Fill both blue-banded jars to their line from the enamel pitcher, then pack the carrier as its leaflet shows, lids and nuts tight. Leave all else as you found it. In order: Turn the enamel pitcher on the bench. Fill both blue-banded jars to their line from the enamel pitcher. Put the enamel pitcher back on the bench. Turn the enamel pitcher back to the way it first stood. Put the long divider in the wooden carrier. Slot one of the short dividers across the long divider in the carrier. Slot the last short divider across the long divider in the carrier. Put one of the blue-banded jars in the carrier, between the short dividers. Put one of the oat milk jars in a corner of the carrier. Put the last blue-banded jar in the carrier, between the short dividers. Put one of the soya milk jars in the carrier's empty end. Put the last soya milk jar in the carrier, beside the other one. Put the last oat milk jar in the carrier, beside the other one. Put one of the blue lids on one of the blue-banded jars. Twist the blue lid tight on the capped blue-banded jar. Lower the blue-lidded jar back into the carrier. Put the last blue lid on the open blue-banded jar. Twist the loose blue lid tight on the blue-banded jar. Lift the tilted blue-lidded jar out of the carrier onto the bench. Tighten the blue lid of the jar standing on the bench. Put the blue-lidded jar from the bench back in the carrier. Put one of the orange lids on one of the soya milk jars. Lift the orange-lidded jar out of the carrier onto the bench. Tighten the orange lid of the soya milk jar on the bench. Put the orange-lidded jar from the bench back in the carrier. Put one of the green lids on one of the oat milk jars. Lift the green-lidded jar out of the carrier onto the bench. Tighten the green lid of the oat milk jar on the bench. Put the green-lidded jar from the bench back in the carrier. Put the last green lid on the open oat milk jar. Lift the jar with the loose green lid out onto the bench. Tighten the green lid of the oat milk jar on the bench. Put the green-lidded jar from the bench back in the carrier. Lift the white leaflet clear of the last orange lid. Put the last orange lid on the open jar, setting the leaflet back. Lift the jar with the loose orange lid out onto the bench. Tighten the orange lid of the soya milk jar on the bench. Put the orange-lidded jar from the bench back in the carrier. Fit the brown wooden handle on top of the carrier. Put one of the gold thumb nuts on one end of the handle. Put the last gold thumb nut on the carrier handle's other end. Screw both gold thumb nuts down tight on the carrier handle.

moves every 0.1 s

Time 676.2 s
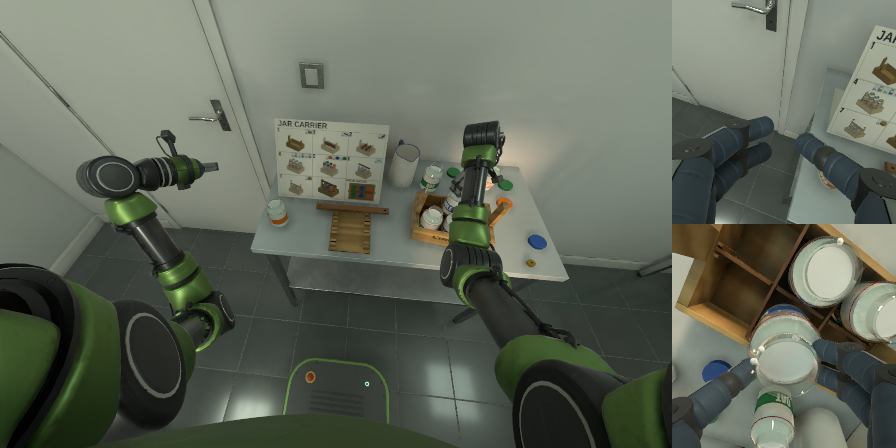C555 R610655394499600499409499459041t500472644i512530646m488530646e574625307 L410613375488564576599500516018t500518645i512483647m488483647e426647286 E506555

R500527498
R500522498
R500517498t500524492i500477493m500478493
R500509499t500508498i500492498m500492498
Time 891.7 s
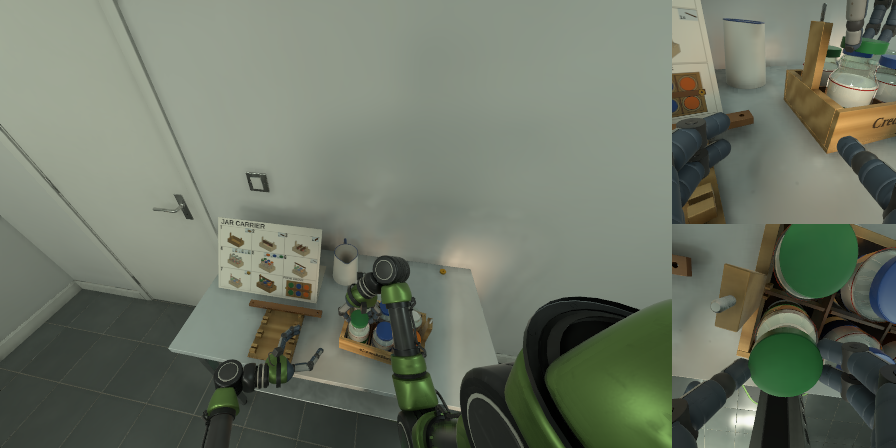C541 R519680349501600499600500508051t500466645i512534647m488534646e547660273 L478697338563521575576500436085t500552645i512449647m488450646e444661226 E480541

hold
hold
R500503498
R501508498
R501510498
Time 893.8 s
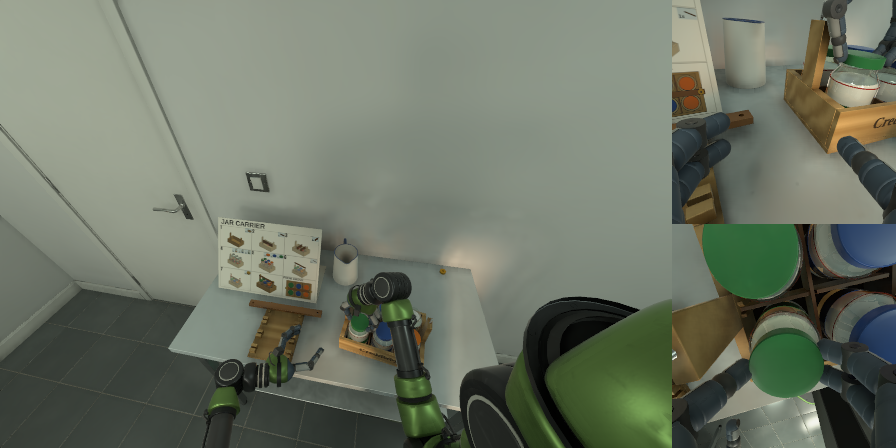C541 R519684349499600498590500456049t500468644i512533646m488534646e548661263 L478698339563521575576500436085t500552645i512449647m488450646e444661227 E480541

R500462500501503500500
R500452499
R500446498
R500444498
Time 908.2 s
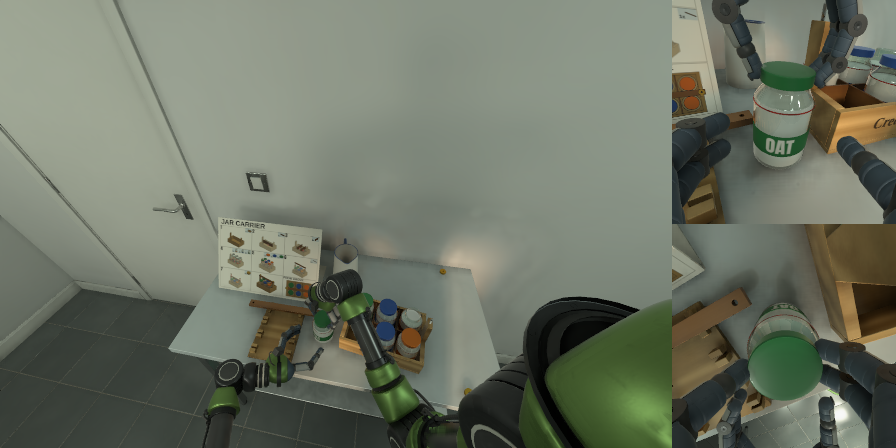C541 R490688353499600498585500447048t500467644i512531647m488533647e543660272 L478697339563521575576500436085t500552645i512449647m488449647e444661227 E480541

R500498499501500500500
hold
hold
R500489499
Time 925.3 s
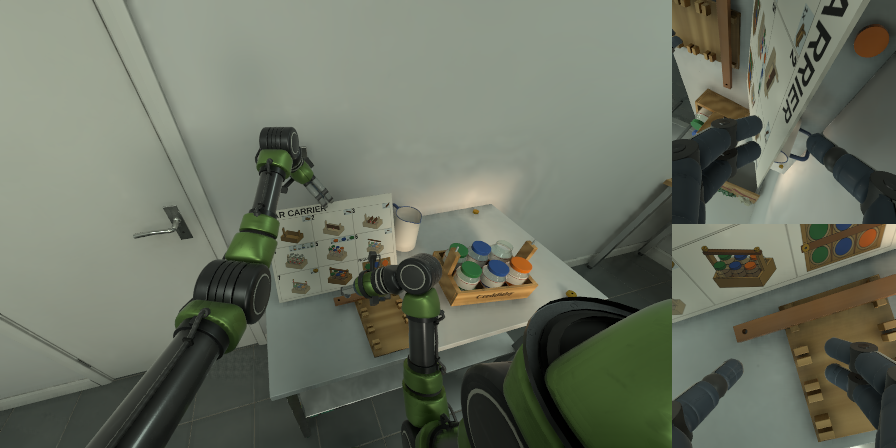C541 R519649349489592537599509506065t500458646i512540647m488540647e548660269 L491609408554584501459525588035t500527646i512475646m488474647e457590312 E480541

L507512498
L510515498
L510515498
L510514498
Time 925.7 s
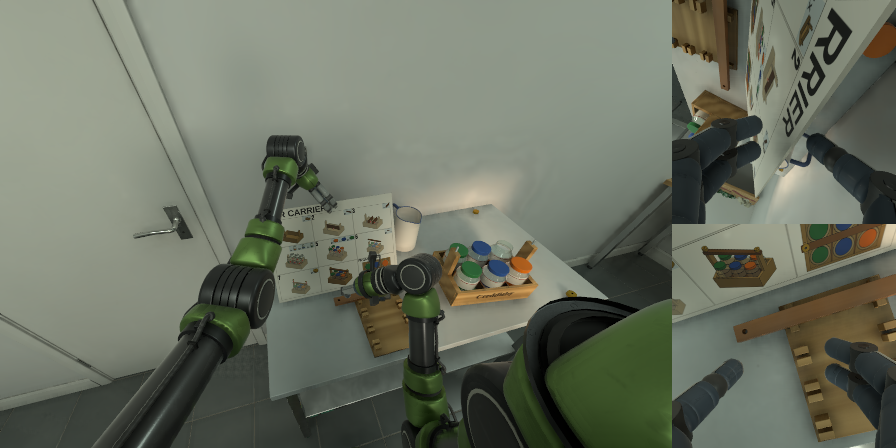C541 R519649349489592537599509506065t500458646i512540647m488540647e548660269 L494614408554584501459525588035t500527646i512475646m488474647e459593312 E480541

L506509498
hold
hold
Lt500495500i500504500m500504500
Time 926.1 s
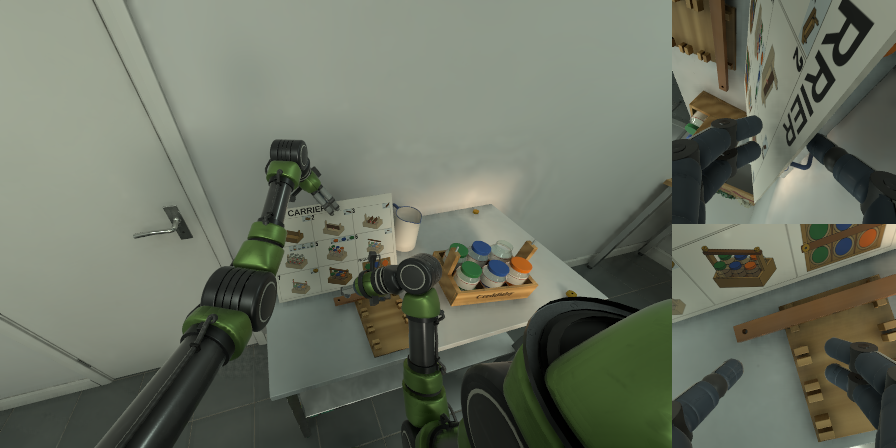C541 R519649349489592537599509506065t500458646i512540647m488540647e548660269 L496616408555584501459525588035t500527646i512475646m488474647e459594311 E480541

Lt500494500m500505500
Li500505500m500505500
Lt500494500i500505500m500505500
Lt500494500i500505500m500505500
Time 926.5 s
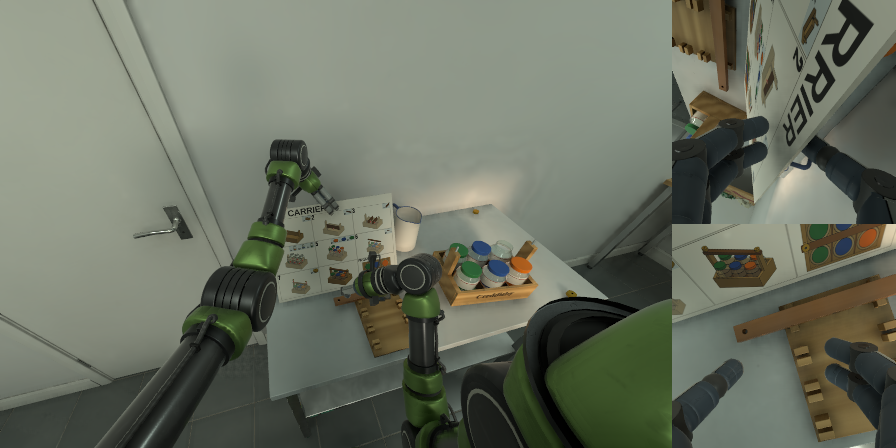C541 R519649349489592537599509506065t500458646i512540647m488540647e548660269 L496616408555584501459525588022t500519646i512480646m488480647e459594311 E480541

Lt500494500i500505500m500505500
Lt500494500i500505500m500505500
Lt500494500i500505500m500505500
Lt500494500i500505500m500505500
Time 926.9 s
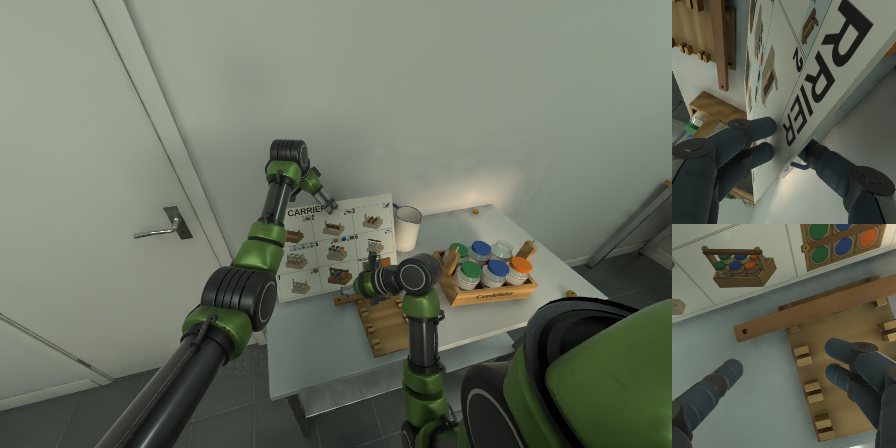C541 R519649349489592537599509506065t500458646i512540647m488540647e548660269 L496616408555584501459525588009t500512646i512486646m488486647e459594311 E480541

Lt500494500i500505500m500505500
Lt500494500i500505500m500505500
Li500502500m500501500
Lt500491495i500507497m500507497
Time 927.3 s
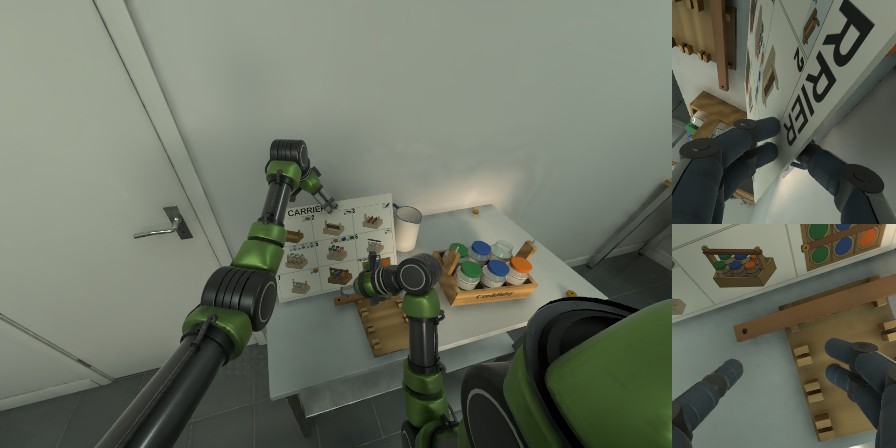C541 R519649349489592537599509506065t500458646i512540647m488540647e548660269 L496616408555584501459525588001t500507646i512489647m488489647e459594311 E480541

Lt500480487i500516492m500517492
Lt500471478i500525486m500525486
Lt500471479m500525486
hold
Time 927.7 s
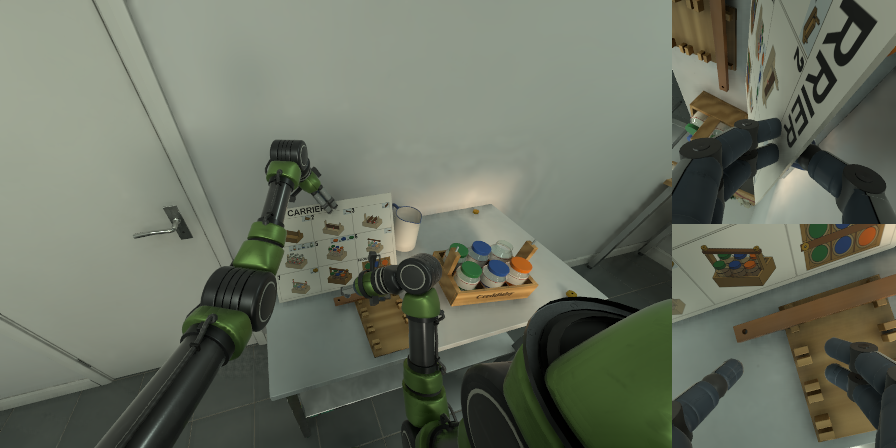C541 R519649349489592537599509506065t500458646i512540647m488540647e548660269 L496616408555584501459526588000t500505644i512491645m488491645e459594311 E480541

Lm500524488
L499498499501499500500
hold
L500497495502499501500
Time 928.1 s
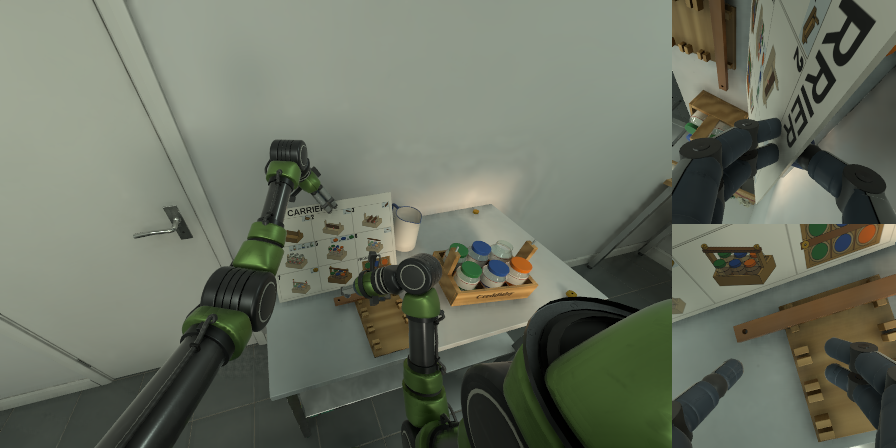C541 R519649349489592537599509506065t500458646i512540647m488540647e548660269 L496616408555584502459525587000t500505644i512491645m488491646e459594311 E480541

L503494488505500501500
L505491481508500502500
L506489476510500503500
L506489474510500503500
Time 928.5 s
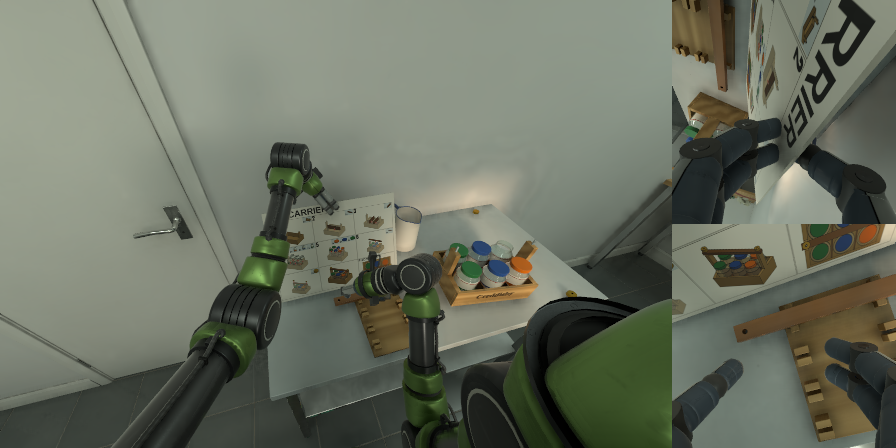C541 R519649349489592537599509506065t500458646i512540647m488540647e548660269 L497613402553585509458516589000t500505644i512491645m488491646e461603308 E480541

L506489474510500503500
L506490475510500502500
L506491474510500503500
L506492474510500503500
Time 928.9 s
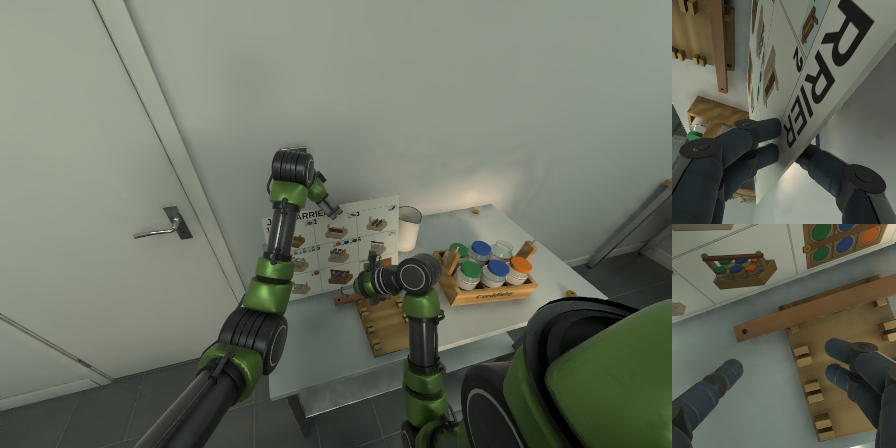C541 R519649349489592537599509506065t500458646i512540647m488540647e548660269 L499610394550584519458505591000t500505644i512491645m488491646e463614302 E480541

L506493474510500503500
L505491476509500502500
L504488480507500502500
L498485485505500501500
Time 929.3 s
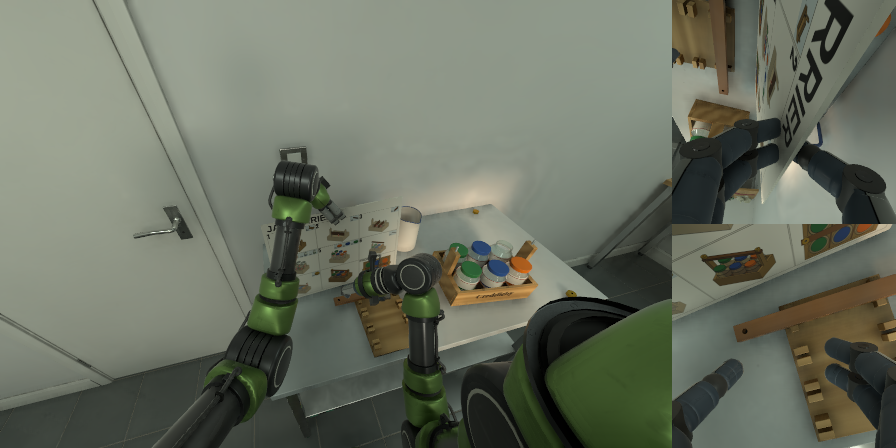C541 R519649349489592537599510506065t500458646i512540647m488540647e548660269 L501607387548583528458494590000t500505644i512491645m488491646e465621296 E480541

L490485489
L477488489t500473482i500525487m500524487
L465492487
L457496484
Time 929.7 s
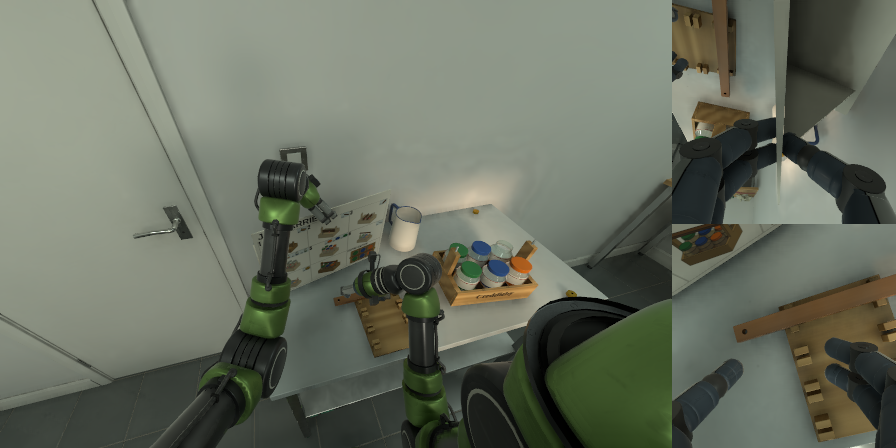C541 R519649349489592537599510506065t500458646i512540647m488540647e548660269 L493604384548583529458493590000t500504643i512490646m488491646e462623296 E480541

L454498483
L453499483
L453498483
L453499483
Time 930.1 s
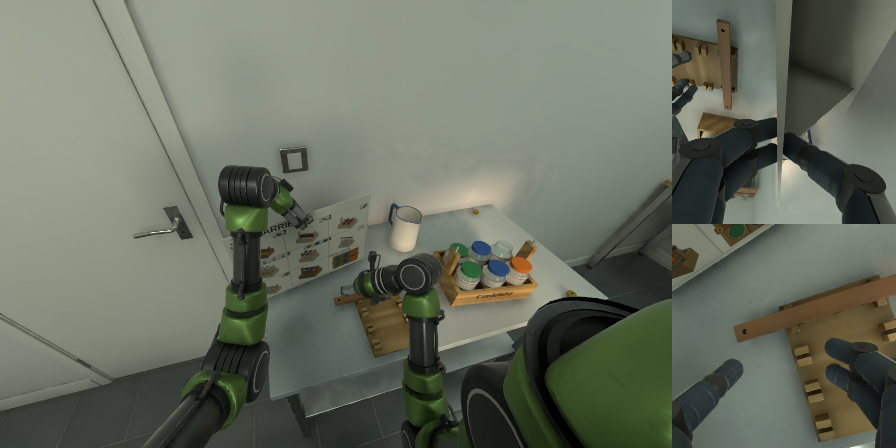C541 R519649349489592537599510506065t500458646i512540647m488540647e548660269 L477604378548583529458493590000t500504643i512490646m488491646e454627294 E480541

L453499483
L453499484
L453498484
L453498484t500474483i500526485
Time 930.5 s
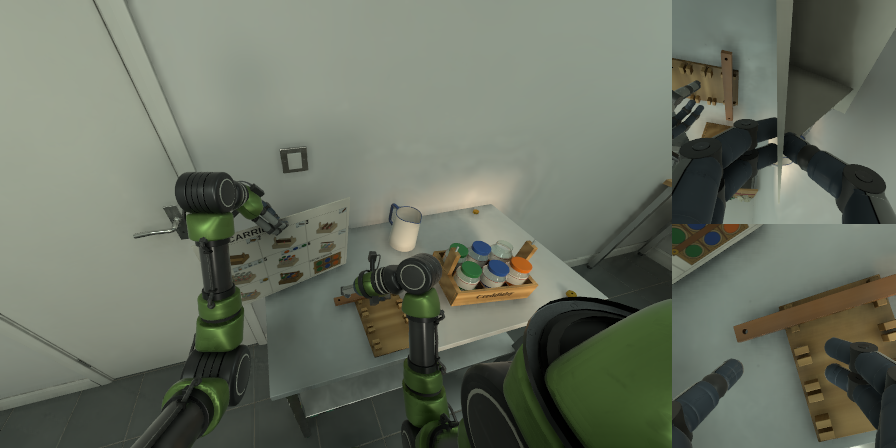C541 R520649349489592537599510506065t500458646i512540647m488540647e548660269 L462604373548583529458493590000t500504643i512490646m488491646e445629292 E480541

L453498483
L453499483
L453499483
L454499483
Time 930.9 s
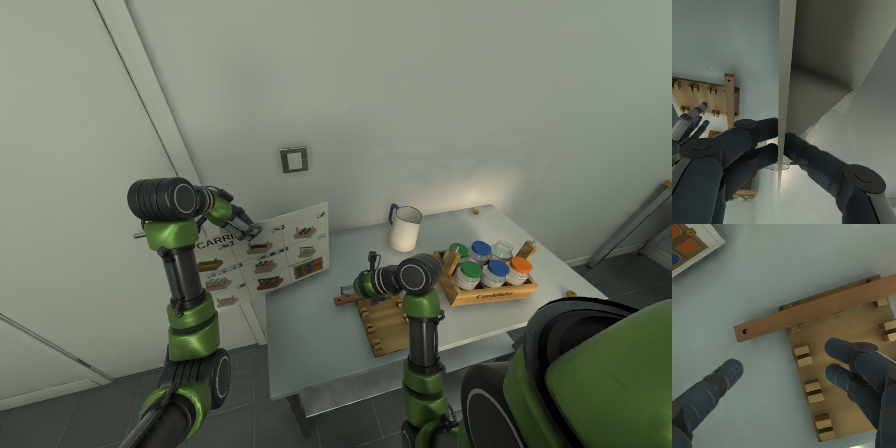C541 R520649349489592537599509506065t500458646i512540647m488540647e548660269 L446604368548583529458493590000t500504643i512490646m488491646e435631290 E480541

L454498483
L454498483
L454498483
L456499485
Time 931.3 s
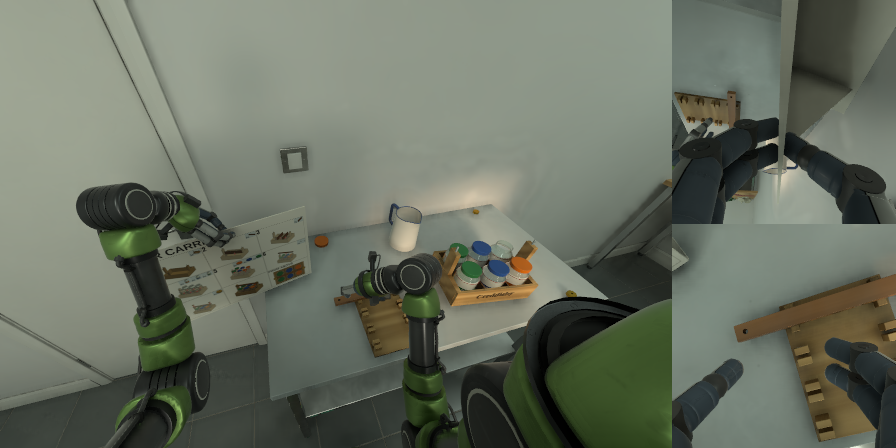C541 R520649349489592537599509506065t500458646i512540647m488540647e548660269 L430604363548583529458493590000t500504643i512490646m488491646e426632287 E480541

L461499486t500475484m500524486
L471499489
hold
hold
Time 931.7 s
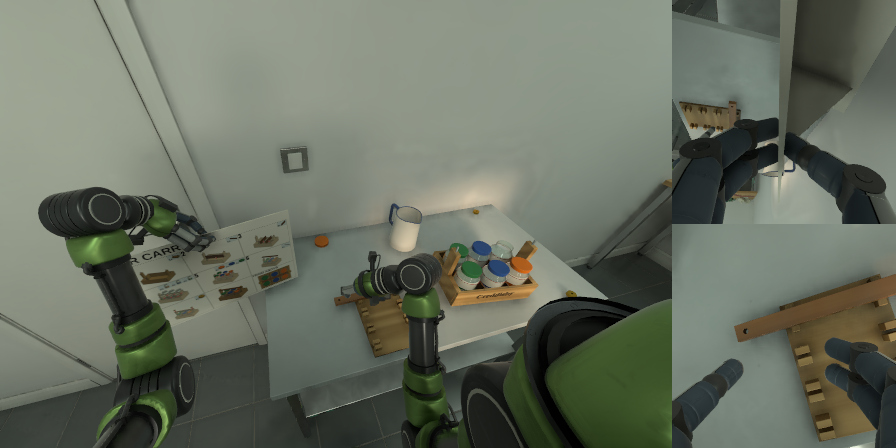C541 R520649349489592537599509506065t500458646i512540647m488540647e548660269 L421604360548583529458493590000t500504643i512490646m488492646e419632285 E480541

L500498499
hold
hold
R497501505505494496500t500497500i500504500m500504500
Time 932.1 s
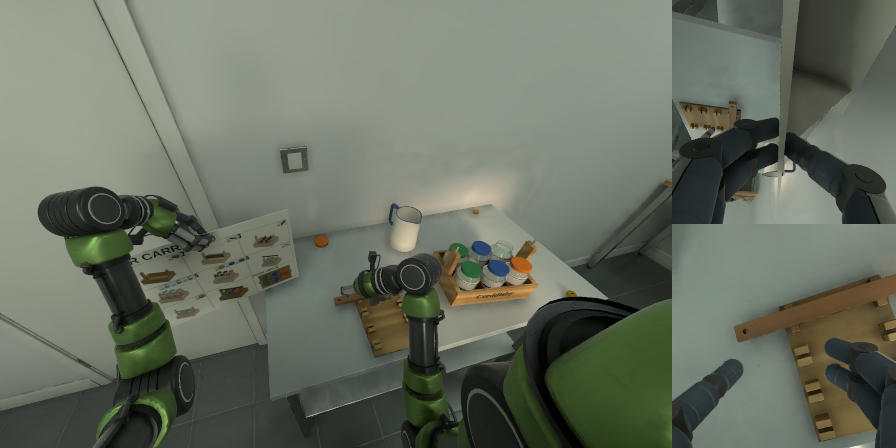C541 R520649349489592537599509506065t500458646i512540647m488541647e548660269 L421604360548583528458493590000t500504643i512490646m488492646e419632285 E480541

R495502513510488492500
R491505522516479487500t500497500i500503500
R488507529521473483500
R486508533523468480500
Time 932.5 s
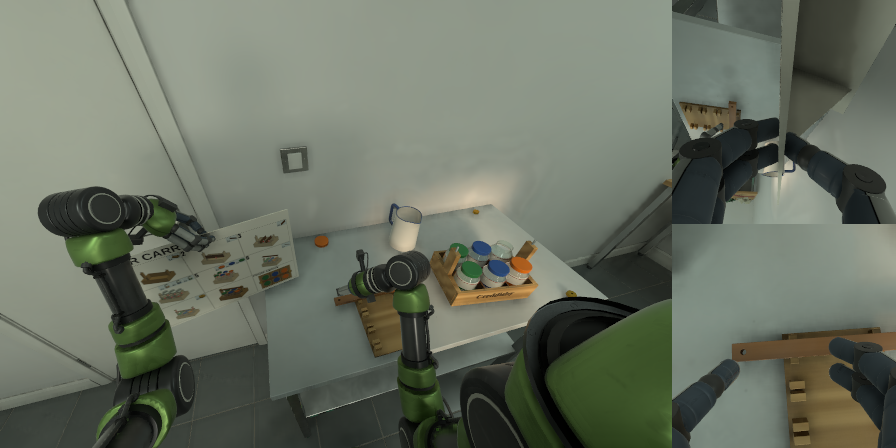C541 R517651358492585552595490531072t500455646i512544647m488544647e547660271 L421604360548583528458493590000t500504643i512490646m488492646e419632285 E480541

R484507535524466479500
R484506534523466478500
R484507534522466478500
R484507534522466477500 Lt500475485i500527484
